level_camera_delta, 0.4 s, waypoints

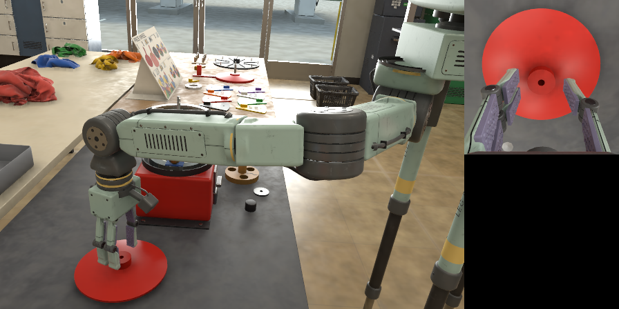R -191 496 609, 0 100 0, 41 0 91, 56. Base. Camera 554, 2 42 91, 100 -6 0

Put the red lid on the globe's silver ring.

R500517500500500500460
